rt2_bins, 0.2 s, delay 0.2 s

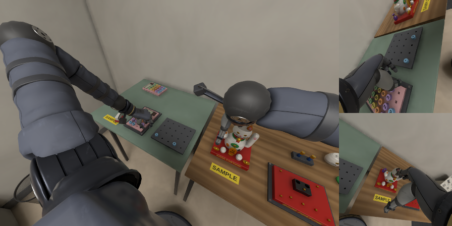R 433 85 270, 0 0 -100, 100 0 0, 96, tips 15 -12 123, 21 106 124, 4 106 125, -13 107 122, -28 104 102. L 357 459 54, 3 -1 -100, -83 56 -2, 12, tips 15 -27 124, 15 -66 126, 6 -43 72, -10 -39 63, -21 -39 58. Base. Camera 111 56 601, 53 49 -69, 67 -74 0

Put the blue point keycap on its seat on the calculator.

0 128 128 128 128 128 128 0 128 128 128 128 128 128 128 128 128 128 128 128 128 128 128 132 114 121 128 128 128 223 128 128 128 128 128 128 128 128 128 128 128 128 128 128 128 128 128 128
